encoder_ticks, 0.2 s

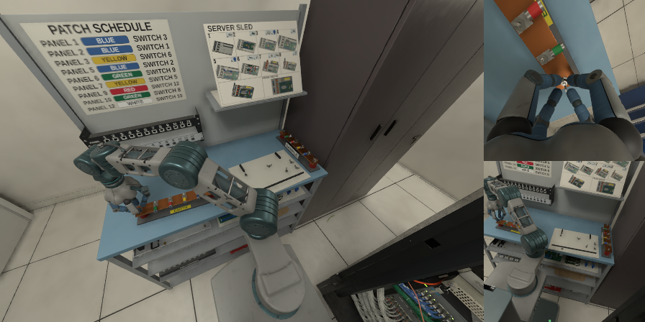R joints 2 -60 42 62 0 76 -47, 482 413 85, 0 0 -100, -27 96 0, 20, tips 0 -20 158, 20 0 157, 0 19 157, -19 0 158. Torso joints 549. Base. Camera 16 135 675, 67 -25 -70, -35 -94 0
2067,1365,2529,2749,2042,2913,1513,20,0,-20,158,20,0,157,0,19,157,-19,0,158,549,0,0,2048

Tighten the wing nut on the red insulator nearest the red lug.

2053,1380,2520,2765,2045,2906,1856,19,0,-19,158,20,0,157,0,19,158,-19,0,158,549,0,0,2048
